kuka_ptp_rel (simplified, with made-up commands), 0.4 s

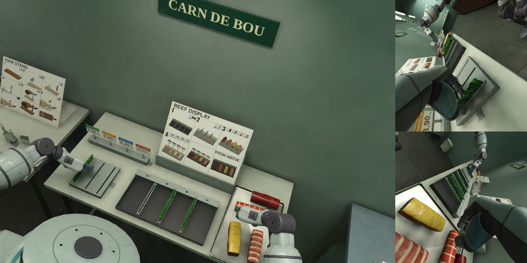R joints 40 49 -16 106 82 -72 -79, 682 -302 145, 50 3 -87, -5 100 0, 22, tips 21 37 153, 30 79 155, 6 79 154. L joints 14 73 -9 94 113 -53 -108, 598 536 55, 50 2 -87, -5 100 0, 23, tips 21 -36 153, 30 -79 155, 6 -79 154. Torso joints 523. Base. Camera -109 -258 1492, 63 20 -75, 41 -90 11

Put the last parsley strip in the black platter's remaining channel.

L: PTP_REL {A1 0.03, A2 -0.07, A3 -0.03, A4 -0.06, A5 -0.03, A6 -0.02, A7 -0.05}
L: GRIP(16.3)
L: SET_thumb({thumb_x 0.0, thumb_y -4.4, thumb_z 0.0})
L: SET_index({index_x 0.0, index_y 4.4, index_z -0.1})
L: SET_middle({middle_x 0.0, middle_y 3.7, middle_z 0.0})
